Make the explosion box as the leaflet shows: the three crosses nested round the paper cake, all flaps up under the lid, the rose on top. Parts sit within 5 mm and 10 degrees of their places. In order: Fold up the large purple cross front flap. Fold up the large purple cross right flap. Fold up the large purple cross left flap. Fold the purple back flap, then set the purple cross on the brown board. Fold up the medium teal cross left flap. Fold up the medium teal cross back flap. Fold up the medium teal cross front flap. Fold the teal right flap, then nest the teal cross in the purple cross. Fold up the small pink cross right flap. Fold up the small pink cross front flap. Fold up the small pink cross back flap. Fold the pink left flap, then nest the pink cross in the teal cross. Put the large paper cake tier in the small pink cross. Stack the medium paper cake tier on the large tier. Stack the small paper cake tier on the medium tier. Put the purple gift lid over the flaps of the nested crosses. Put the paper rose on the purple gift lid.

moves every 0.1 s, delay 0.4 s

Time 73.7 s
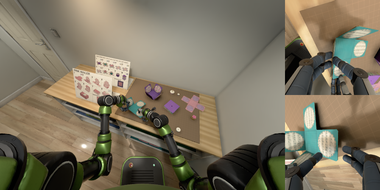C552 R495685341466588534562548438045t500468646i512531646m488531646e557659232 L464675353524597507564478574000t500507645i512493647m488493646e442659257 E500552

R494492506499500500500 L501506497502499502500
R499494506 L502511496503500503500
R500496508499500499500 L503514496505500504500
R501498514498500498500 L504517496506500505500
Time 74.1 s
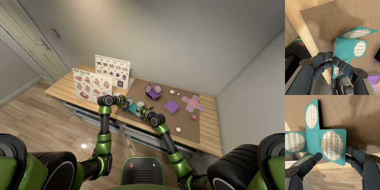C552 R491686344466587534562549438045t500468646i512531646m488531646e556660236 L464675353524597507564478574000t500507645i512493647m488493646e442659257 E500552

R500498519497500497500 L505518495506500506500i500510495m500508496
R498495523496500496500m500499500 L504515496505500505500
R495492525495500495500 L503512496503500504500
R489489525496500495500m500498500 L501507498502500502500i500512494m500506497
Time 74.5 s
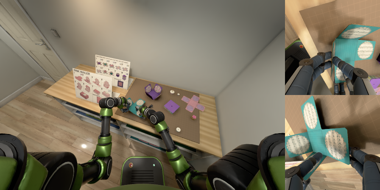C552 R491684347466588534562548438045t500468646i512531646m488531646e555660239 L465679353521597511564478573000t500507645i512493647m488494646e442660254 E500552

R483488524496500496500
R479490523
R477493522m500498500
R477498522
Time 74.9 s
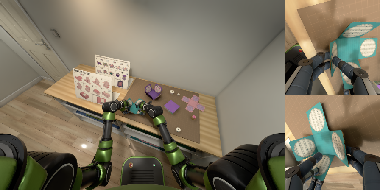C552 R490683355471591529564541436046t500468646i512531646m488532646e551660248 L466684352515597516566478572000t500507645i512492648m488494645e442660248 E500552

R478503521m500498500
R479509520502500501500
R481513519503501503500
R484517516504501504500 L501499499
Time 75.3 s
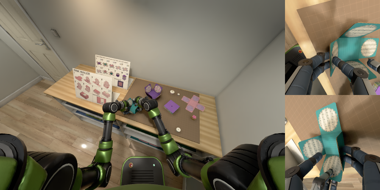C552 R483680363473593526566538434045t500468646i512531646m488531647e545659260 L466685351515597517566477572000t500507645i512492647m488494646e442660247 E500552

R487520513505500504500
R490519509504500504500
R494516506503500503500
R497509503502500502500
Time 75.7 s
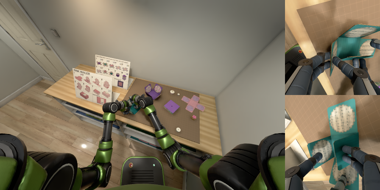C552 R476683370472592528565540435045t500468646i512531646m488530647e541657266 L466685351515597517566477572000t500507645i512493647m488493646e442660247 E500552

R500502500
R503490496499500499500
R508481491497500497500m500501500
R514474485496500495500
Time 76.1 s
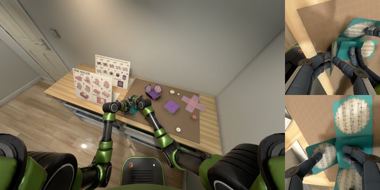C552 R472690373468589531563545436045t500468646i512531646m488530647e540657268 L466685351515597517566477572000t500507645i512493647m488493646e442660247 E500552

R520474479495500495500
R525479474m500501500
R530487470497500497500
R534502466493500493500
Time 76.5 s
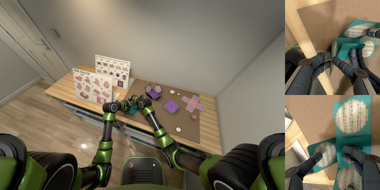C552 R474686372470590530564543436045t500468646i512531646m488529646e541657267 L466685351515597517566477572000t500507645i512493647m488493646e442660247 E500552

R536513464489500489500
R534512465489500489500
R530506469492500492500
R523500476
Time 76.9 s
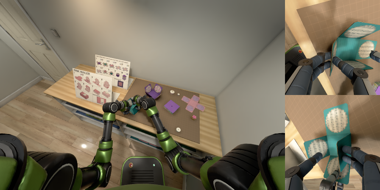C552 R482680363474593527565537434045t500468646i512531646m488530646e544658263 L466684351515597517566477572000t500507645i512493646m488493646e442660247 E500552

R513498485
R494499497
R480500506501500501500t500505500i500495500m500495500
R479500507
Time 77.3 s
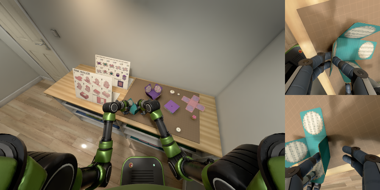C552 R493684352484597516569523431045t500468646i512531646m488530646e547659256 L466684351515597517566477572000t500507645i512493646m488493646e442660247 E500552

Rt500505500
Rt500505500i500496500m500495500
Rt500505500i500496500m500495500
Rt500505500i500496500
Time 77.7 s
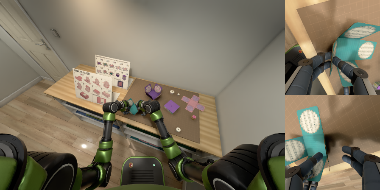C552 R492684351484597516569522431041t500470646i512528646m488528646e547660255 L466684352515597517566477572000t500507645i512493646m488493646e442660247 E500552

Rt500505500i500496500m500495500
Rt500505500i500496500m500495500
Rt500505500i500496500
Rt500505500i500496500m500495500
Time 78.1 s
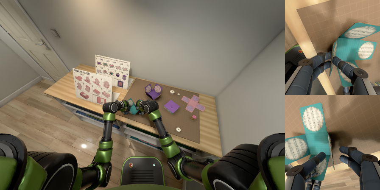C552 R490684352484597516569523431029t500477645i512523646m488522646e547659256 L466684351515597517566477572000t500507645i512493646m488493646e442660247 E500552

Rt500505500i500496500m500495500
Rt500505500i500496500
Rt500505500i500496500m500495500
Rt500505500i500496500m500495500
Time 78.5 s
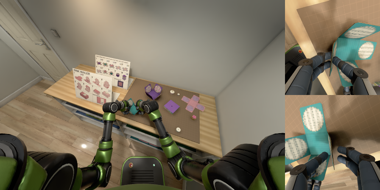C552 R490684352484597516569523431019t500482645i512519646m488517646e547659256 L466684351515597517566477572000t500507645i512493646m488493646e442660247 E500552

Rt500505500i500496500m500495500
Rt500505500i500496500m500495500
Rt500504500i500496500m500495500
Rt500501500i500495500m500499500
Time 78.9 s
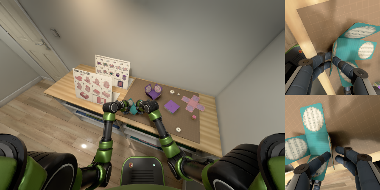C552 R490684352484597516569523431008t500488646i512514646m488512647e547659256 L466684351515597517566477572000t500507645i512493646m488493646e442660247 E500552

Rt500500499i500495500m500500499
Ri500495500m500500499
Rt500505498i500499499m500496498
Rt500509497i500497498m500493498
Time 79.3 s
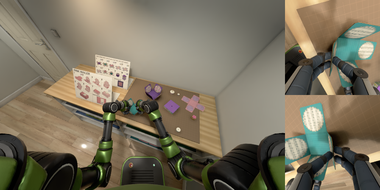C552 R490684352484597516569523431000t500492646i512510646m488509647e547659256 L466684351515597517566477572000t500507645i512493646m488493646e442660247 E500552

Rt500513495i500494497m500491497
Ri500493497m500490497
Ri500492496m500490496 L500499499t500494497i500507497m500506497
Rt500510495 L500498499t500498499i500502499m500502499
L500497499t500501500i500499500m500499500
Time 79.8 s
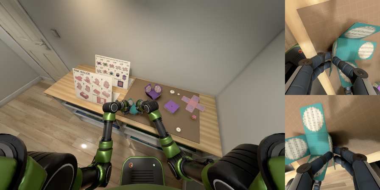C552 R490684352484597516569523431000t500493645i512508647m488508646e547659256 L466684351515597517566477572000t500507645i512493646m488493646e442660247 E500552

L500497499t500502500i500498500m500498500
L500496498t500503500i500497500m500497500
L499493497t500505500i500495500m500496500
L497488496t500513500i500487500m500487500
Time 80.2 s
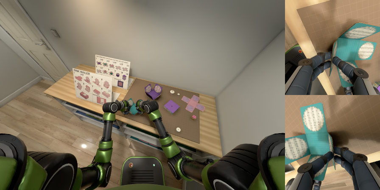C552 R490684352484597516569523431000t500494645i512508646m488508647e547659256 L466684351515597517566477572000t500508645i512493647m488492646e442660247 E500552

L496482495t500520500i500480500m500480500
L495479495t500517500i500483500m500484500
L497484496m500490500
hold
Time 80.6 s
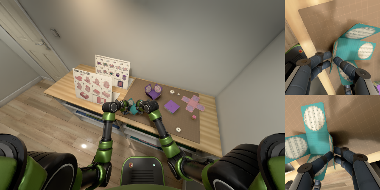C552 R490684352484597516569523431000t500494645i512508646m488508647e547659256 L466683351515597517566477572006t500512645i512489647m488488646e442660247 E500552

hold
hold
L502498502
R500496499502497499500 L511492516497499502500
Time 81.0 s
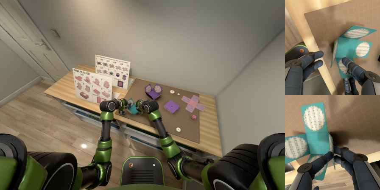C552 R490684352484597516569523431000t500494645i512508646m488508647e547659256 L464677350515597517566477572043t500531646i512471647m488471646e442660248 E500552

R501492499505494498500 L522486533493498504500
R501487499508489496500 L533480550489496507500
R501485499510486494500 L538480559485495508500
R501482498512483493500 L538483560482494510500
R501481497513482492500 L535489556481493511500
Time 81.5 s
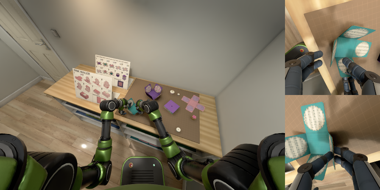C552 R490683352484597516569523432000t500494645i512508646m488508647e547659256 L465676351515598516566478572044t500531646i512470647m488470646e442660250 E500552

R501482497513481492500t500509496m500489495 L532496549481493512500
R501484497512482491500 L531503544483493511500
R500488498510485492500 L528508536486495510500
R500493498508489494500 L524512528489496508500
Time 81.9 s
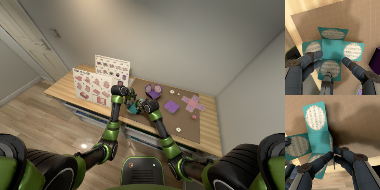C552 R490679352487596525580525445000t500494645i512508646m488508647e547659255 L476671369506600501563496577044t500531646i512470647m488470646e448654278 E500552

L515517516493498506500
R500499498502497498500 L506520506495499503500
L499518495
L495513488
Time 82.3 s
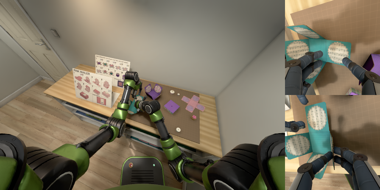C552 R490673351490593536591523466000t500494645i512508646m488507646e547660254 L486671384493598479556521580044t500531646i512470647m488470646e458638302 E500552

L493507483
L493503483
R501502501498500501500 L495501485
R502505503494500503500 L496500489
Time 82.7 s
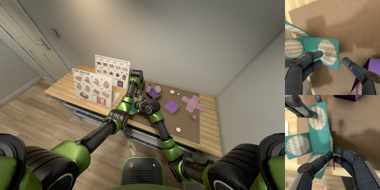C552 R490673351491592539594521472000t500494645i512508646m488507646e547660253 L490677388489595471553530579044t500531646i512470647m488470646e461632308 E500552

R503511507489500505500 L495504494498500501500
R504515510485500506500 L492509497
R504520512483500507500 L487514497
R505520512482500507500 L483515495
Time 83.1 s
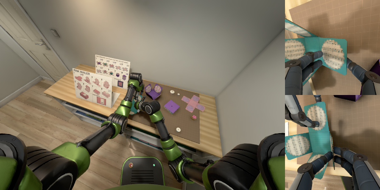C552 R490673351491592538594521472000t500494645i512508646m488507646e547660254 L488679383489595472553530579044t500531646i512470647m488470646e460637303 E500552

R504518510484500506500 L480510490502500499500
R503513507488500505500 L479503486504500499500
R502508503493500503500 L481495480505500498500
L484490475505500498500
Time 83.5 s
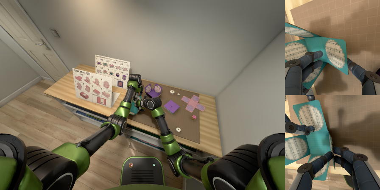C552 R491678354485596524593522469000t500494645i512508646m488507646e546659260 L485681381488595470553532579045t500532646i512470647m488470646e459638302 E500552

L487490471503500499500
L489493469
R500500500 L489498469499500501500
L489503470498500501500
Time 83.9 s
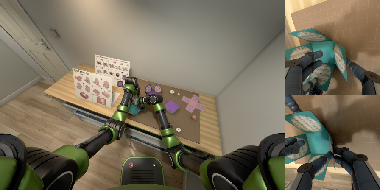C552 R492683356479597509591523466000t500494645i512507646m488507647e545657266 L479684378489596473553528580045t500532646i512470647m488470646e455643296 E500552

L489508471495500502500
L490513473493500503500
L491517477490500503500
L493519481490499504500
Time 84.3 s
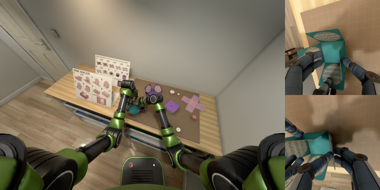C552 R493684357478597508591523466000t500494645i512508646m488507647e545657267 L475681368490597476553526581045t500532646i512470647m488470646e452649287 E500552

L495519486491499503500
L497516490494500503500
L498510494496500502500
L499503497499500501500
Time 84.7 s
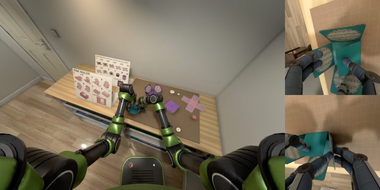C552 R493684357479597508591523466000t500494645i512508646m488507646e545657267 L471685359488594470553532579045t500532646i512470647m488470646e451652282 E500552

L500494500502500499500
L502485505506500497500
L506477515510500496500
L509475524512500496500
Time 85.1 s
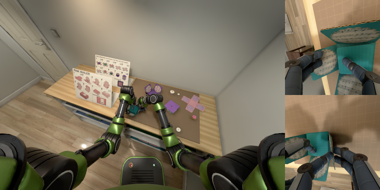C552 R492684357479597508591523466000t500494645i512508646m488507646e545657267 L470690356485591462551540576044t500531645i512470647m488470646e451652282 E500552

L513479531509500497500
L516487536506500498500
Rt500509496i500493497m500488494 L523498541504500498500
L529508544504500498500
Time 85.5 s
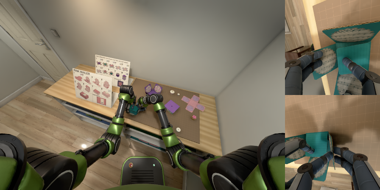C552 R493684357479597508591523466000t500494645i512508646m488507646e545657267 L471687358487593467552535578044t500531645i512470647m488470646e450652281 E500552

L528508543505500498500
L523503539506500498500
L514498529
L509495519
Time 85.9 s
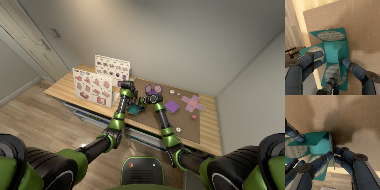C552 R493684357479597508591523466000t500494645i512508646m488507646e545657267 L476682370490596475553526581044t500531645i512470647m488470646e453648289 E500552

L505484513
L504473510
L503474507
hold
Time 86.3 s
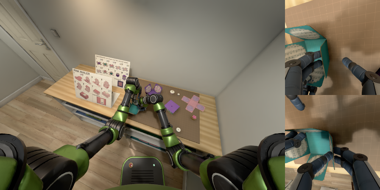C552 R492684357479597508591523466000t500494645i512508646m488507646e545657266 L484684383492598480553522582044t500531645i512470647m488470646e457642298 E500552

hold
hold
hold
hold
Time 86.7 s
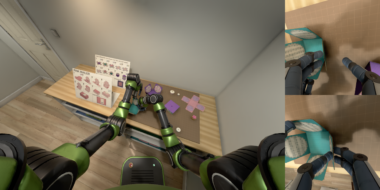C552 R493684357479597508591523466000t500494645i512508646m488507646e545657266 L486677387492598481553520582044t500531645i512470647m488470646e458638302 E500552

hold
hold
R499499499
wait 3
R511481509500502500500 L491480488502502499500
R523462519500505500500 L482460478504504498500
R534444529501508501500 L472442469506506497500
R537438532502511502500 L468437467507508497500
R538440531502513502500 L469445471508509497500
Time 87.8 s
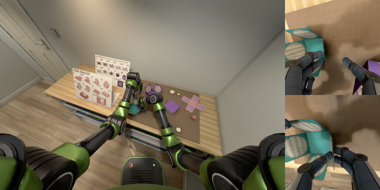C552 R492684357479597508591523466000t500494645i512508646m488507646e545657267 L486676388492598481553520582044t500531645i512470647m488470646e458638302 E500552

R537446529502515502500 L474459476508511497500
R539456529502515502500 L482477483507511497500
R542466532502515503500 L488490488506512497500
R550476538501514503500 L496499489504511497500
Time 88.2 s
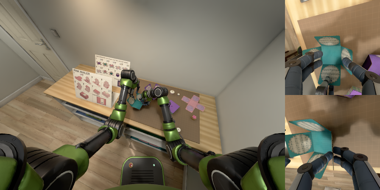C552 R501669365478597511588524459000t500494645i512508646m488507646e546655275 L478661380494599487559514580044t500531645i512470647m488470646e454642298 E500552

R557485544501513503500 L500502488503510497500
R558496546501511502500 L504501486502508498500
R553503542501509502500 L505500486501506498500
R535505528 L504499489
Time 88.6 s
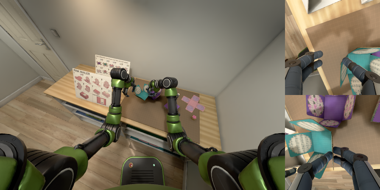C552 R514653375478596516579528445000t500494645i512508646m488507646e548651284 L472651374497600497568504573044t500531645i512470647m488470646e450645294 E500552

R518503513
hold
hold
L499499499
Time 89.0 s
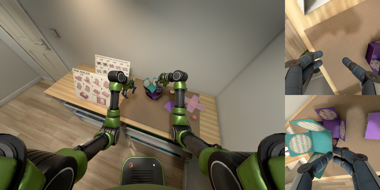C552 R533650390477595520570531435000t500494645i512508646m488506646e555646293 L472651370499600500576500565044t500531645i512470647m488470646e449648290 E500552

hold
R498506500501499499500
R496518501503498498500
R495528502503498497500
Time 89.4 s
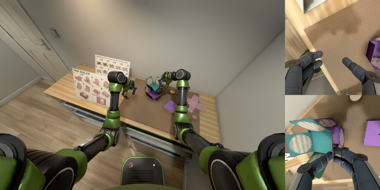C552 R537651394477595521568531434000t500494645i512508646m488506646e556645295 L472651368500600500576500564044t500531645i512470647m488470646e449648289 E500552

R495532502501499497500
R496530502499500497500
R497529501498500497500
R497528501497500497500
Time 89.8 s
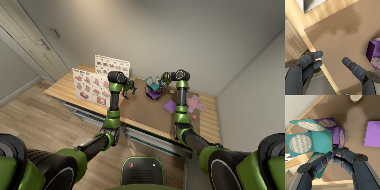C552 R537653394478595522569531435000t500494645i512508646m488506646e556646294 L472651369500600500576500564044t500531645i512470647m488470646e449648289 E500552

R497528502496500495500
R495526504493500492500
R491522508488500488500
R488519511484500484500
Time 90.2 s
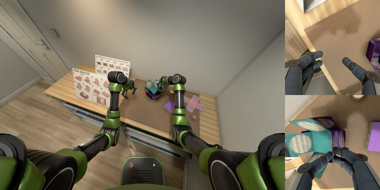C552 R536664396481596521571529435000t500494645i512508646m488506646e555647292 L472651369500600500576500564044t500531645i512470647m488470646e449648289 E500552

R486518513481500481500
R486516512481500481500
R488514509484500484500
R492511506489500489500
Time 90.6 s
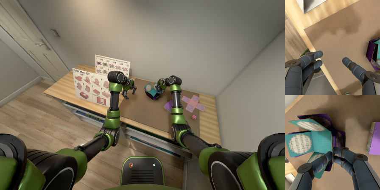C552 R534673397488598514573518434000t500494645i512508646m488506646e553646294 L472651369500600500576500564044t500531645i512470647m488470646e449648289 E500552

R496510502
R499506500
R500503499500500499500
hold
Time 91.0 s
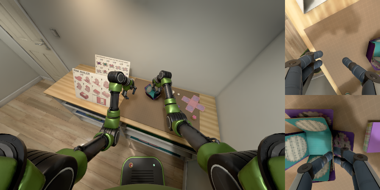C552 R531679401509599492573488433000t500494645i512508646m488506646e546635308 L472651368500600500576500564044t500531645i512470647m488470646e449648289 E500552

R500500499
hold
hold
R502499497502500502500
